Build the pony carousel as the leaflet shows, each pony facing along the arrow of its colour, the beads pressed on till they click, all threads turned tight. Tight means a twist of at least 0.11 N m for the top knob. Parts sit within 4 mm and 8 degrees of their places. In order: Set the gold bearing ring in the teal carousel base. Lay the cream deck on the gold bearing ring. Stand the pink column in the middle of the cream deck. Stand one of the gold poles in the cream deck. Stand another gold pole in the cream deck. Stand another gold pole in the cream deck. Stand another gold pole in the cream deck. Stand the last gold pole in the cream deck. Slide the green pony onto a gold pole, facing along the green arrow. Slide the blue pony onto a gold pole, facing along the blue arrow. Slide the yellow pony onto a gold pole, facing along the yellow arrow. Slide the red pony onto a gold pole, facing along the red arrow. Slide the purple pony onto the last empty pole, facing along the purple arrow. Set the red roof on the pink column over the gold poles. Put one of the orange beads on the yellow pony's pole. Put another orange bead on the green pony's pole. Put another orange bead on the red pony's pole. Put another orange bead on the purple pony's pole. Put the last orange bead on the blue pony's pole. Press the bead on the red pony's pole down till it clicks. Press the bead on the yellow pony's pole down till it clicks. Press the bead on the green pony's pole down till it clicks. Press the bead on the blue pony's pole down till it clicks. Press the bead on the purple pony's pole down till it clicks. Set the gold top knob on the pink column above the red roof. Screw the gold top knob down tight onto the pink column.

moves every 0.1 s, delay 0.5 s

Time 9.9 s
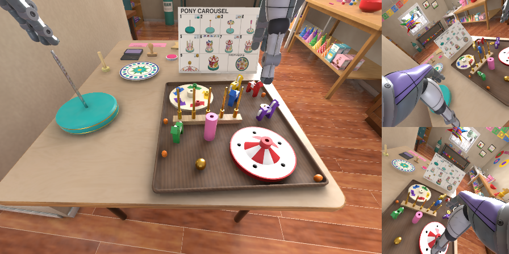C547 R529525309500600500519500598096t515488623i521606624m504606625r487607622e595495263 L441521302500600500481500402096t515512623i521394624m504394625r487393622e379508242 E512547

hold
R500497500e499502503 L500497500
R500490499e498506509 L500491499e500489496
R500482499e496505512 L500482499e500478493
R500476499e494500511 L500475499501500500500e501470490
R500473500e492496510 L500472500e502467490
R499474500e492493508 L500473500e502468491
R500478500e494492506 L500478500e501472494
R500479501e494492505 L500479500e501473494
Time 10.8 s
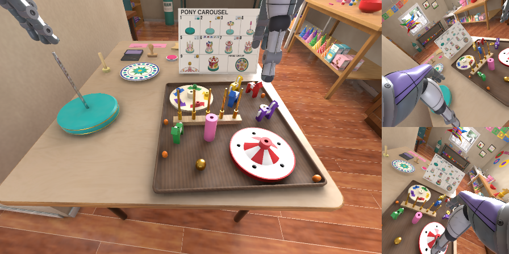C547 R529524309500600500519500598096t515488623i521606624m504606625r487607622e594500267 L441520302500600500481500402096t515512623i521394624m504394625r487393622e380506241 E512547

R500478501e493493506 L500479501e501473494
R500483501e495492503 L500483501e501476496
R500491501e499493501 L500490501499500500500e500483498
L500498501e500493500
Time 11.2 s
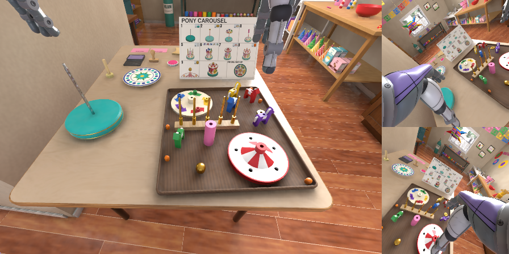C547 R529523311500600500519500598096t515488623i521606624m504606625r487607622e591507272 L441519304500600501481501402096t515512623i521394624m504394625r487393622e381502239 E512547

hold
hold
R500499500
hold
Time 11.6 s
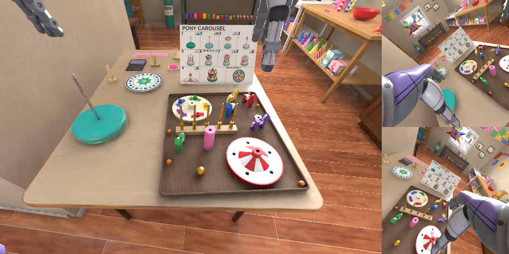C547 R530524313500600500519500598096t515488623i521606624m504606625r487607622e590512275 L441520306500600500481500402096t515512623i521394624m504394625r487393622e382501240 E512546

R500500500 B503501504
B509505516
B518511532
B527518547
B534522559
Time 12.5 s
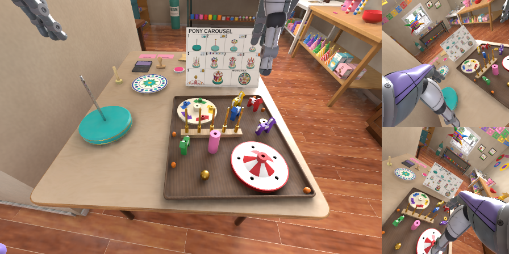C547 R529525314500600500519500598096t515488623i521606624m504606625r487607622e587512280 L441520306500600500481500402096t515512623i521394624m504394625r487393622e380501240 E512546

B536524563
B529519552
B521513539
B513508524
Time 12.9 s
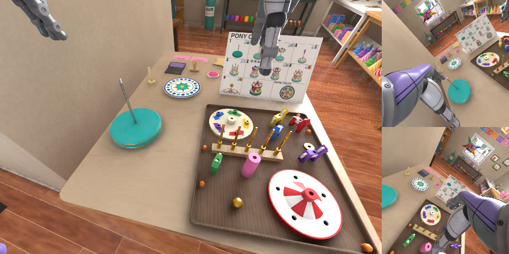C547 R529525314500600500519500598096t515488623i521606624m504606625r487607622e586512280 L441521306500600500481500402096t515512623i521394624m504394625r487393622e379501239 E512546

hold
hold
hold
hold
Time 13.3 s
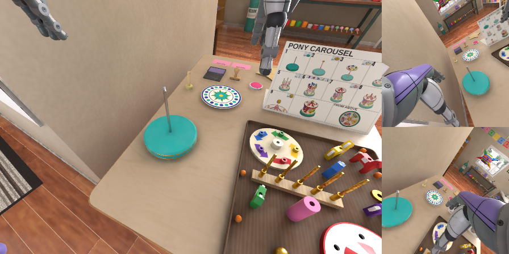C547 R530525313500600500519500598096t515488623i521606624m504606625r487607622e589512277 L441521307500600500481500402096t515512623i521394624m504394625r487393622e381501239 E512547

hold
E499500
E486506
E458518
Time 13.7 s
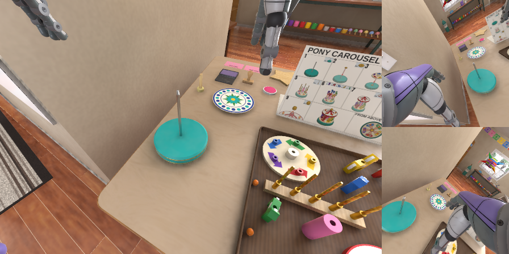C547 R530525313500600500519500598096t515488623i521606624m504606625r487607622e590512275 L441521307500600500481500402096t515512623i521394624m504394625r487393622e382501240 E512547

E425532
E402541
E398543
E418535
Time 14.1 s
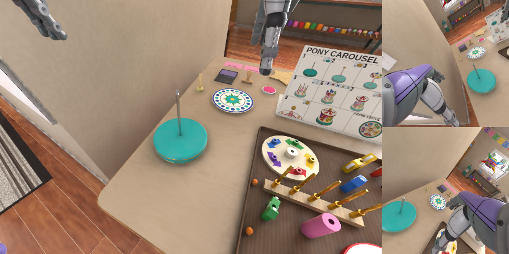C547 R529525314500600500519500598096t515488623i521606624m504606625r487607622e590512275 L441521306500600500481500402096t515512623i521394624m504394625r487393622e382501239 E512547

hold
hold
hold
hold
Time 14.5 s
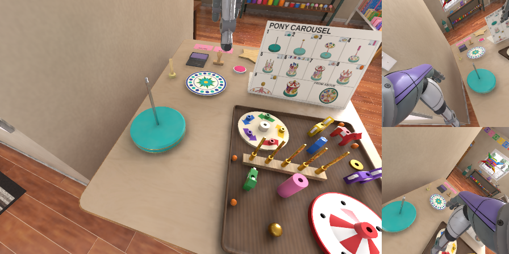C554 R503522319500600500489500599096t515488623i521606624m504606625r487607622e572509300 L421518287500600500510500401096t515512623i521394624m504394625r487393622e384498205 E495554

hold
hold
hold
hold
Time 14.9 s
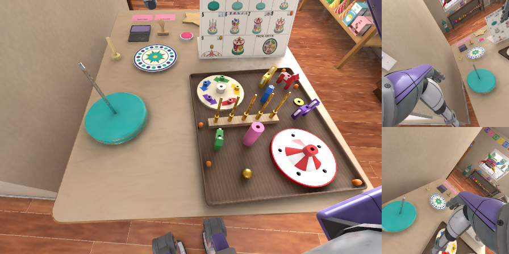C560 R483520319500600500468500595096t515488623i521606624m504606625r487607622e554508315 L410516269500600500532500405096t515512623i521394624m504394625r487393622e392496181 E482559

L499501500
L497502501501502499500e499504499
L494504502501503498500e498507497
L491506503502504497500e497511497
L489508504502506496500e495516497
L487510506503508496500e495518498
L487512508504509496500e494521499
L488514510505510496500e494521501
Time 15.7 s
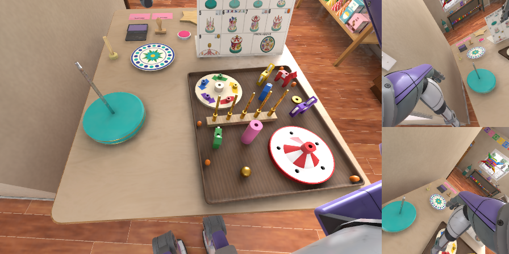C560 R483520319500600500467500595096t515488623i521606624m504606625r487607622e554508316 L409517269501600501531500405096t515512623i521394624m504394625r487393622e391498180 E482559

L489517513505512497500e492525504
L490519516506513497500e492525508
L492520519506513498500e493521510
L495520522507514499500e493520512
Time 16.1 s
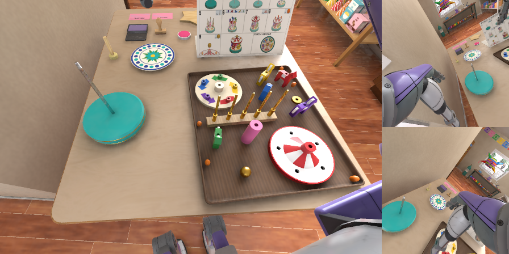C560 R483520319500600500467500595096t515488623i521606624m504606625r487607622e554507316 L405520271507600504522502402096t515512623i521394624m504394625r487393622e389505179 E482559

L498521524507514501500e492519515
L501519524507513502500e493516517
L502518524506513502500e495513517
L504518524506513503500e495512518
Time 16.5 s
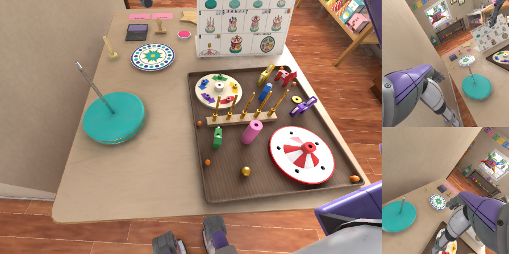C560 R483520319500600500467500595096t515488623i521606624m504606625r487607622e554508316 L401527277513599510505510401096t515512623i521394624m504394625r487393622e386515182 E482559

Re500499499 L504515522506511504500e496507516
L505514520505510504500
L505510517504508504500
L505509513503506504500
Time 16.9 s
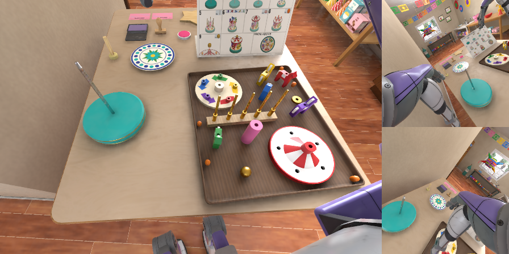C560 R483520319500600500467500595096t515488623i521606624m504606625r487607622e554507316 L400535287514598517485519403096t515512623i521394624m504394625r487393622e383522189 E482559

L503505510502504503500
L501503506501503502500
hold
L500501500501500500500e499494497
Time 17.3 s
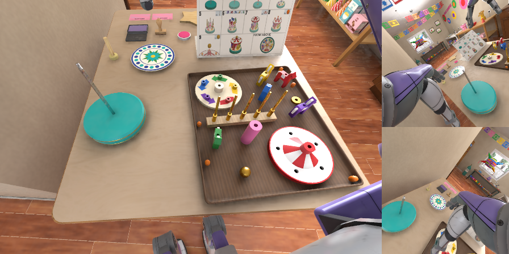C560 R483521319500600500467500595096t515488623i521606624m504606625r487607622e554508316 L401542296512597522468525408096t515512623i521394624m504394625r487393622e382527196 E482559

Re499501499 Le500487494
hold
hold
Ri499500500m500496500 L500501500
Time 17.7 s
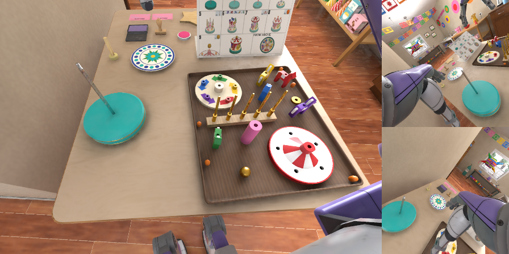C560 R483521319500600500467500595096t515488623i521606624m504606625r487607622e554508316 L402544300510597523462525411096t515512623i521394624m504394625r487393622e381529199 E482559

Ri497500500m500476497r500484501
Ri496500500m501450480r500456492
Ri495500500m502446456r502439465
Rm502468457r503454448
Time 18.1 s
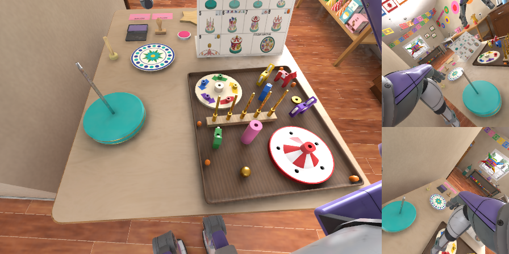C560 R483520319500600500467500595096t515488623i521606624m504606625r487607622e554508316 L402544300510597524462526411096t515512623i521394624m504394625r487393622e382525197 E482559

Rm501489475
hold
Rm500499495r500500494
Rr500501496
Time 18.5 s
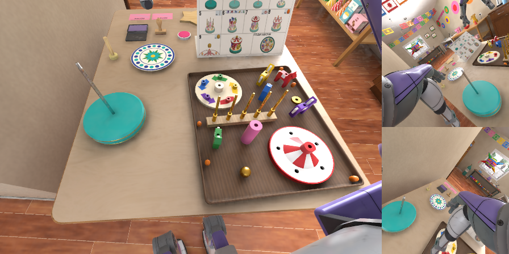C560 R483520319500600500467500595082t515488623i518605624m505565613r487572618e554508316 L402544300510597524462526411096t515512623i521394624m504394625r487393622e382525197 E482559

Rr500501497
hold
R503502502t500504501i500491502 L499502500t500497501i500503501m500504500r500504500
R511507507500499501500t500509502i500485502e519501498 L494510499502498499500t500491501i500509501m500509500r500510500
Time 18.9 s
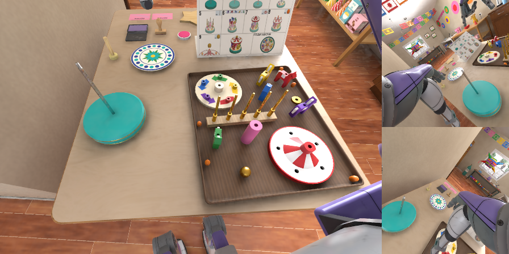C560 R483520319500600500467500595072t515488623i515605624m506544578r490539570e554508316 L402544300510597524462526411096t515512623i521394624m504394625r487393622e382525197 E482559

R520513514499498502500t500511501i500484497 L488519498504496498500t500488501i500511501m500512500r500512500
R531519519499497503500t500512500i500489492 L483528497506494497500t500488500i500512500m500512500r500512500
R538524523499497504500t500510496i501490485 L479534497508493497500t500489500i500511500m500512500r500512500
R543528525498497504500t500510490i501490486 L476540496509492497500t500488500i500511500m500512500r500512500
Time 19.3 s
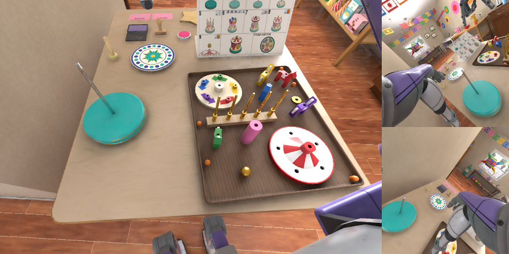C560 R483520319500600500467500595072t515488623i515605624m506544574r490540566e555508316 L402544300510597524462526411096t515512623i521394624m504394625r487393622e382526197 E482559

R544528525498496504500t500512483i500497492 L476540496510492497500t500487500i500511500m500512500r500512500
R544529523498496504500t500510486i500497497 L478537496509492498500t500488500i500511500m500512500r500512500
R545529522499496504500t499504499i500497499r500500499 L480533497507493499500t500490500i500512500m500512500r500512500
R546529520499496504500t499496503i500500499e548516465 L484526497506494499500t500491500i500512500m500512500r500512500
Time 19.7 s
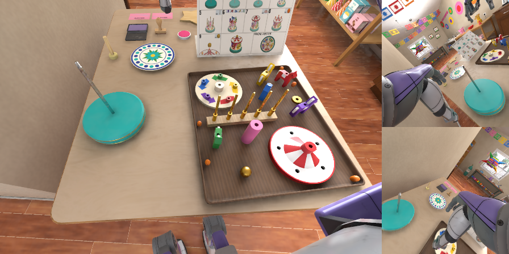C560 R492526325497600499464500593047t515502624i515585619m506544574r490540566e571515314 L397552299511594531469533411074t515498624i521409626m504408625r488408622e383525189 E482559

R546529519498496503500t500501498i500499499e545508462 L489518498504496499500t500491500i500513500m500512500r500512500
R548529517498497504500t501508495i501493498m500500499r500500499 L494509499502498500500t500490500i500511500m500511500
R548530516498497504500t501516494i502486496m500500497r500500497 Lt500490500m500505500r500505500
R549530515498496504500t501499499i500501501m500500501r500500501 Lt500498499i500503499r500503500
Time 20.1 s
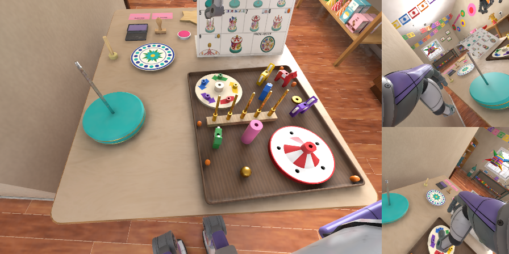C560 R510538335491600496459500591029t516516608i516577608m506544574r490540566e594527305 L388568298511589544480546413044t515483624i521423626m504424625r488424622e385524184 E482559

R549529513498496504500t500496499i499505502 Lt501489497i500508498m500505499
R548528511498496504500i499508502m500500502 Lt500497500i500501500m500502500
R549530509498496504500t500498500 Lt500494499i500503499m500502499
R549529508498496503500 Lt499503501i500496501m500498500
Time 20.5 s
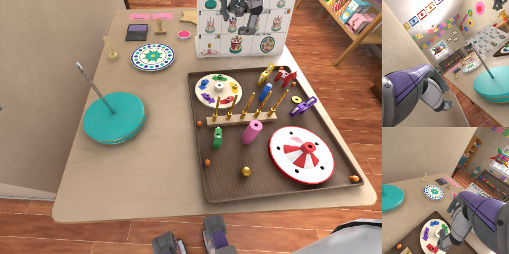C560 R529550343486599493454500589023t516520608i517572606m506544573r490540565e611530289 L384575298509587549485550415018t515471625i521439626m504439626r488437622e385525184 E482559

R550529507498497503500 Lt499502501i500497501m500499500
R550529505498497504500
R550529503498496504500
R550529501498496503500
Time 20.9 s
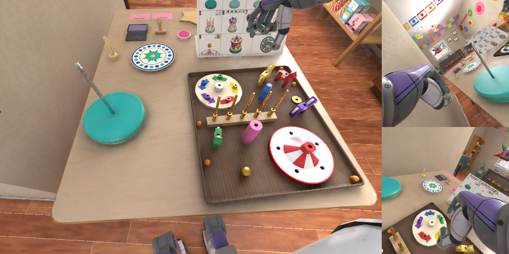C560 R549563348481597489449500586025t516519606i516574607m506544574r490540566e620527276 L384574298509587549485550415006t516464624i521443625m504442625r488440622e385525184 E482559

R550530500498496503500
R549529499498496503500
R547531497497496503500
R542537496498496502500
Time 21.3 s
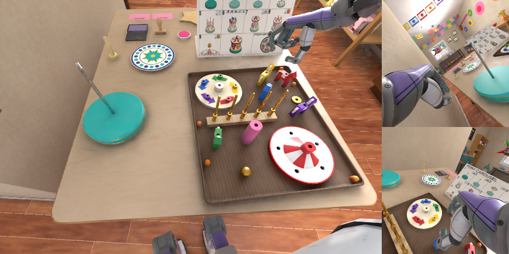C560 R570575351476596484445500583026t516519607i517575607m506544574r490540566e622525270 L384574298509587549485550415010t515466624i521441626m504441625r488440622e385525184 E482559

R534544497498497501500
R522548498499498501500
R511546499
R505537499
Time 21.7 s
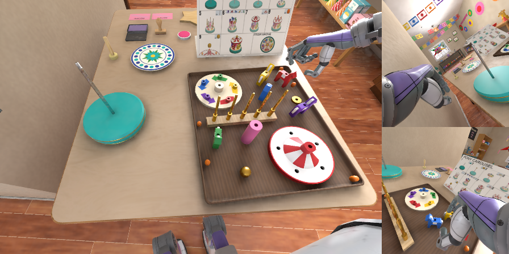C560 R590587351472594480440499580026t516519607i517575607m506544574r490540566e622527272 L384574298509587549485550415010t515466625i521440626m504441625r488440622e385525184 E482559

R502525499e494510509
R501513500
R500504501500500499500
hold
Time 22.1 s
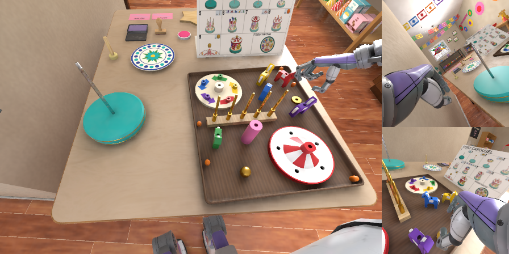C560 R602605350470593477437499578026t516518607i517575607m506544574r490540566e617537278 L384574298509587549485550415010t515466625i521440626m504441625r488440622e385525184 E482559

hold
hold
hold
R501500500
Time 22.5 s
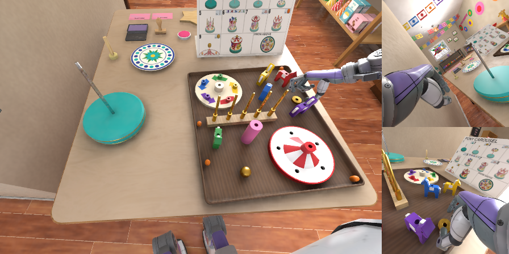C560 R603614350471593477437500578026t516518607i517575607m506544574r490540566e615540280 L384574298509587549485550415010t515466625i521440626m504441625r488440622e385525184 E482559

hold
hold
R500506499
R500513498
R500515499
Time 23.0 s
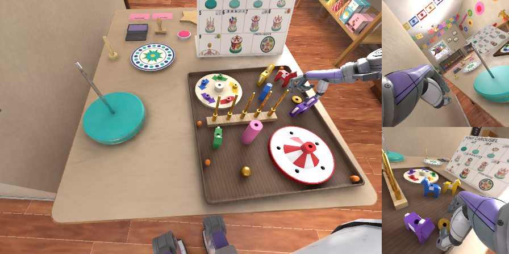C560 R604614350471593477437500578026t516518607i517575607m506544574r490540566e615540280 L384574298509587549485550415010t515466625i521440626m504441625r488440622e385525184 E482559

R500512500
R500506500
hold
hold
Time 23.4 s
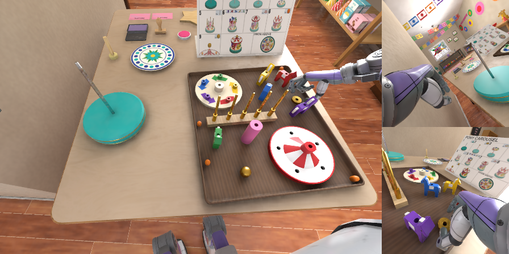C560 R604616349471593477437500578026t516518607i517575607m506544574r490540566e615541281 L384574298509587549485550415010t515466625i521440626m504441625r488440622e385525184 E482559

Rt500505500i500495500
hold
Ri500495500
Rt500502500i500495500
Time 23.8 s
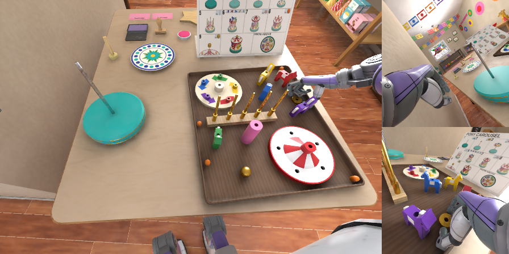C560 R604619349471593477437500578026t516519607i517575607m506544574r490540566e614543282 L384574298509587549485550415010t515466625i521440626m504441625r488440622e385525184 E482559

Rt500499499i500498499
Rt500503499i501495498m500500497r500500497
Rt500508498i501492497
Rt500504499i500496499m500500497r500500497
R500499500t501505499i501495499m500500497r500500497
R500497500m500500497r500500497
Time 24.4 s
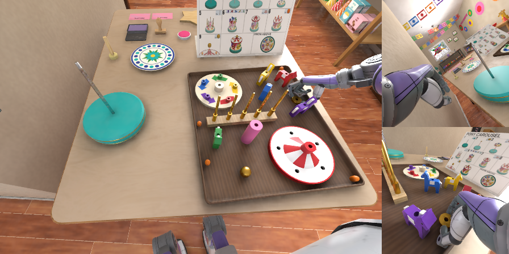C560 R604619349471593477437500578020t517522607i517570608m506544574r490540566e614543282 L384574298509587549485550415010t515466625i521440626m504441625r488440622e385525184 E482559

R500494500t500504499m500500497r500500497
R500491500m500500497r500500497
R500490500
R500489500m500500497r500501498
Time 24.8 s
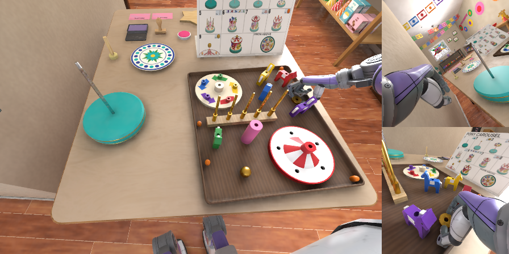C560 R604619349471593477437500578019t517523606i517569607m506544570r490540562e614543282 L384574298509587549485550415010t515466625i521440626m504441625r488440622e385525184 E482559

R500491500
Rt500504498m500500497r500501498
hold
hold
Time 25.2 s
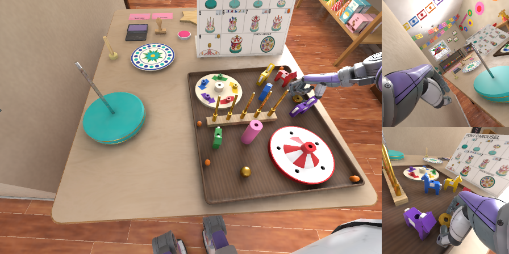C560 R604616349471593477437500578019t517523607i517569608m506544567r490540559e615541281 L384574298509587549485550415010t515466625i521440626m504441625r488440622e385525184 E482559

Rm500501499r500502499
R500498500
R498488500
R495477500
